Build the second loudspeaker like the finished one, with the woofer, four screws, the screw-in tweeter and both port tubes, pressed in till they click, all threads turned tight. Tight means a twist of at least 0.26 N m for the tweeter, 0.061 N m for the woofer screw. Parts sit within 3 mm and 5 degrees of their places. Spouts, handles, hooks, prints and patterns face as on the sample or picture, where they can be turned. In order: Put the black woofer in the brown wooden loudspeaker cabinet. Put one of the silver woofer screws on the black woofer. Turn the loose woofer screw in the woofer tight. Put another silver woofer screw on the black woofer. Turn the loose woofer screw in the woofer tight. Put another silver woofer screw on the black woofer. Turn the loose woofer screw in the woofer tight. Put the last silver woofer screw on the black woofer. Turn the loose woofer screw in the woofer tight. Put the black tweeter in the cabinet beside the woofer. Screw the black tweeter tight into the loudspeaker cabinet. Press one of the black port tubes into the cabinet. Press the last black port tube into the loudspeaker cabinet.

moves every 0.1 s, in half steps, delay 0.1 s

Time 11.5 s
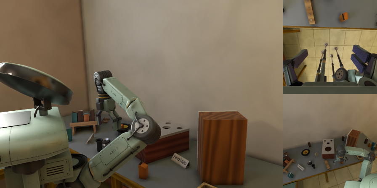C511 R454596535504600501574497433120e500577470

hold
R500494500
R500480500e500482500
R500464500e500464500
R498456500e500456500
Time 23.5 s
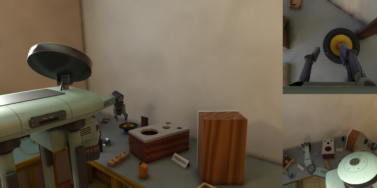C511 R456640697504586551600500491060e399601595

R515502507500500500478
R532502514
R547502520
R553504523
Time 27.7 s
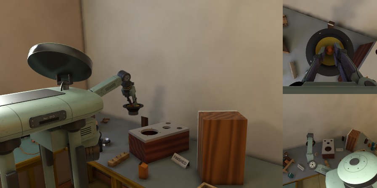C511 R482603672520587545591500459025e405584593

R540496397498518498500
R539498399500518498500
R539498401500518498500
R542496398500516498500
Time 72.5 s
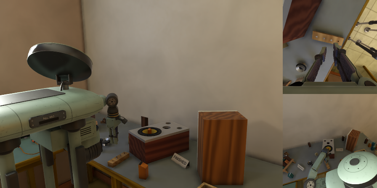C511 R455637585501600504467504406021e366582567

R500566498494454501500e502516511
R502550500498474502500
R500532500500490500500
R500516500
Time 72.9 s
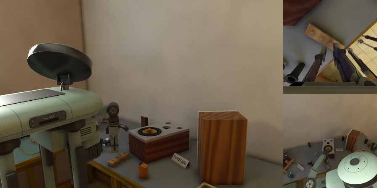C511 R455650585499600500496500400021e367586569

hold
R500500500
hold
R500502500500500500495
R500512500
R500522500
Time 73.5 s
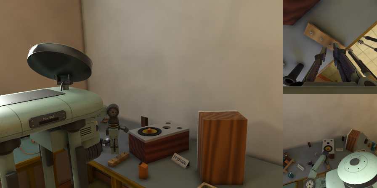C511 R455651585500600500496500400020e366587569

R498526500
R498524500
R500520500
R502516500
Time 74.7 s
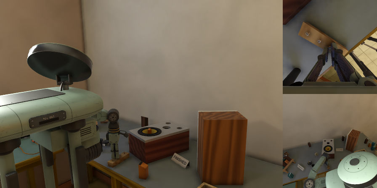C511 R455658585500600500496500400008e366590571

hold
hold
hold
hold
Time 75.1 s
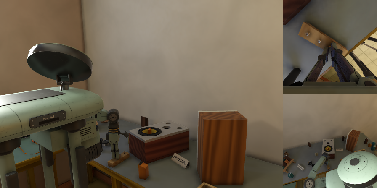C511 R455658585500600500496500400007e366590571

hold
R500486500
R500470500500498500500
R500450500500486500500
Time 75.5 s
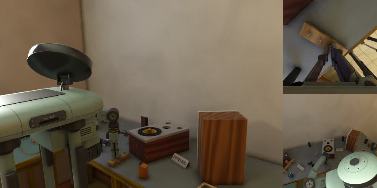C511 R455656585500600500496500400007e366590570

R500432500500472500500
R500416500500456500500e503482494
R502406500498444500500e507474493
R510402504498434500500e517462497
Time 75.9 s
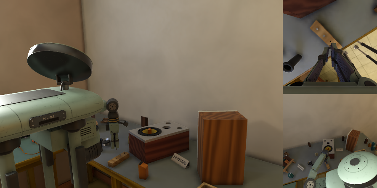C511 R455640585500600500522500402007e366584568

R519406505500430502500e528476517
R537422510500428500500e544492540
R552438517500428500500e558496552
R566454519500426500500e568488552
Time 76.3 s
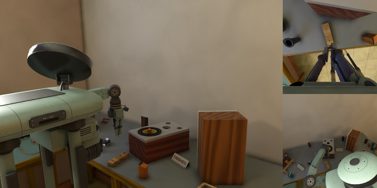C511 R461621587500600500568500427007e372579571

R572472520500426500500e573488549
R575488523500428500500e573494547
R577496525500428498500e573490537
R579500524502426498500e571476524
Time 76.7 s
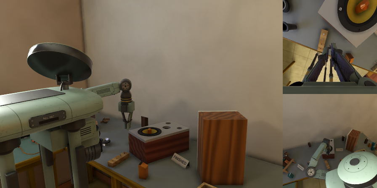C511 R476616591500600499596500474007e387577582

R577500523502428498500e571486526
R579500526502428498500e577504533
R583502526500426498500e580506530
R587502527500426498500e585504525
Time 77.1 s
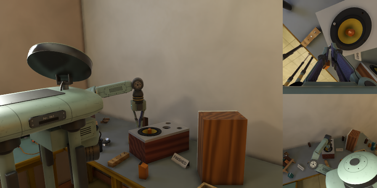C511 R494616597500600500596500528007e404575588

R591500528500428498500e590504519
R595502528502432500500e594496510
R597504529502434500500
R585514525502446498500
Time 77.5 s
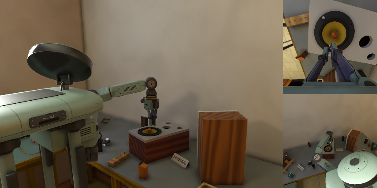C511 R514616603499600499569501573007e424575592

R565528521503460496500
R536534514502476498500
R513530506500490498500
R502518502
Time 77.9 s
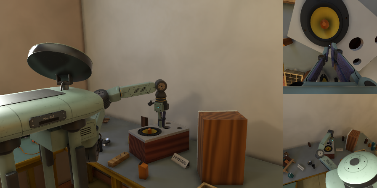C511 R526621606499600500547500588007e438575592

R498506500500500500500
hold
R500500500500500500500
hold
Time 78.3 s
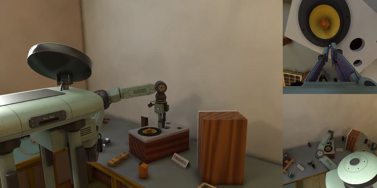C511 R526623606500600500547500588007e437576593

R500506500
R500514500
R500516500
R500514500
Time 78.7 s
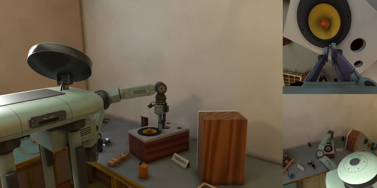C511 R525625606500600500547500588007e437576593

R500512500
R500512500
R500510500
R500508500
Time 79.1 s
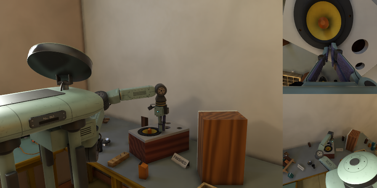C511 R526627606500600500547500588007e437577593

hold
R500502502
hold
hold
R498502500500546500500
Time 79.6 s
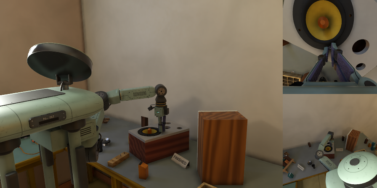C511 R526628606500600500547500588007e437578594

R496502497500592500500
R494502497500608500500
R494502499500610500500
R494502501500610500500
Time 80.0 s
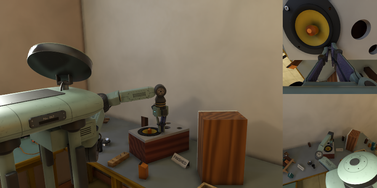C511 R525628605500600500591500542007e436581595

R494502501500610500500e498532512
R493502503500612500500
R493502503500612500500
R495502505500612500500
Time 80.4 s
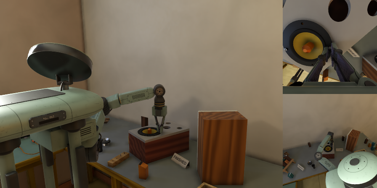C511 R523628605500600500592500462007e436587598

R495502505500612500500e496502501
R497502508500610500500
R497502508502612500500
R499502508502608500500e500500500
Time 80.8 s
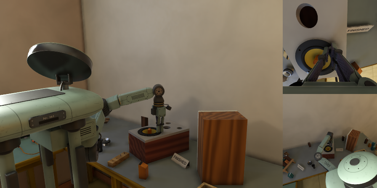C511 R522628606500600499532499405007e435589598

R501502508500610500500e499488496
R501502508500610500500e502496498
R503502507502612500500e506504501
R505502507502612500500e504496499
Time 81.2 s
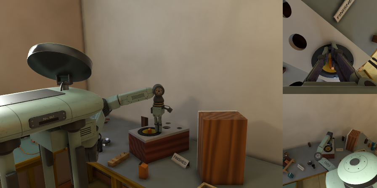C511 R522628608500600500451500413006e435589598

R505502505500610500500
R505502505500610500500
R506502503500608500500e505490497
R506502501502610500500
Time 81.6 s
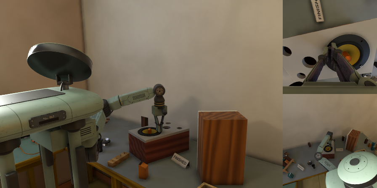C511 R524628609500600500403500477006e437590598

R506502501502610500500
R506502499500610500500e508506501
R505502497500610500500e500492498
R505502497500612500500
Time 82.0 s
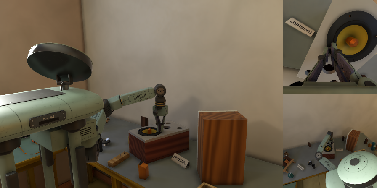C511 R525628608500600500417500556006e438590598

R503504496500604500510
R502504498500564500507
hold
hold
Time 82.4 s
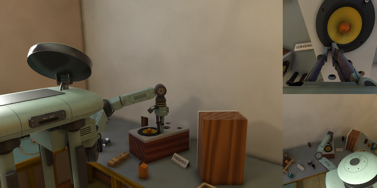C511 R526628608500600500464500593013e439591598

R500504500500492500500
R498502502500452500500e494488497
R497500504500408500500
R495500503500388500500
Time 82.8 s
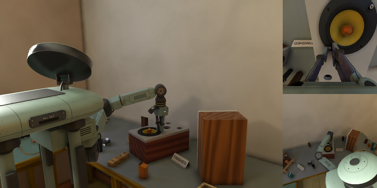C511 R525628608500600500443500582013e439590598

R495500503500384500500
R493498503500386500500
R494498501500388498500
R494500501500386500500e488468488
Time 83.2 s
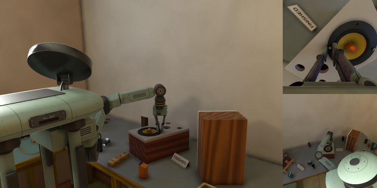C511 R524628609500600500400500509013e437585597

R494500497500386500500
R495500495500388500500
R495500495500386500500e494500501
R496500497500386500500
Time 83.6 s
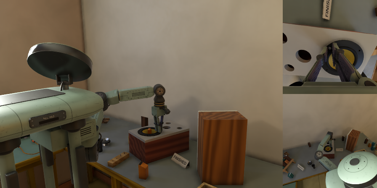C511 R523628608499600500428500431013e435579594

R497500495500384498500e495506503
R499498494500384498500
R499500494500386500500e500504502
R501500494500386500500e502504502
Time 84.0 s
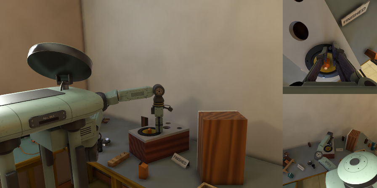C511 R522628607500600500506500400013e434579595

R503502492500386500500e502500498
R503500494500384500500e504502501
R507500495500384500500
R507500497500386500500e506504501
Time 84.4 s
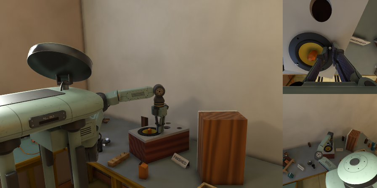C511 R523628606500600500580500440013e434580595

R506500499500386500500
R506500501500386498500e504498499
R506498501500384500500e504502501
R506500501500384500500e506498499
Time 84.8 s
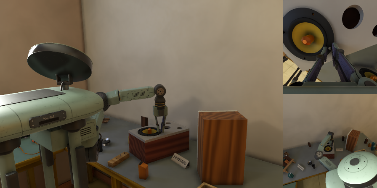C511 R524628606500600500598500521013e435579594

R506502503500384500500e506506503
R505500505500384500500
R503500505500394500487
R502498502500432500500
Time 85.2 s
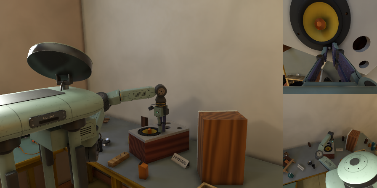C511 R525628606500600500547500588013e437579595

R500500502500476500500
hold
hold
hold
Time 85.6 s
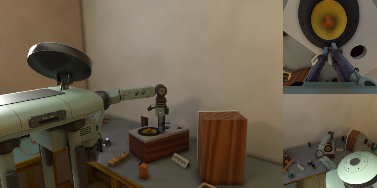C511 R526628606500600500529500596007e437577593

hold
hold
hold
hold
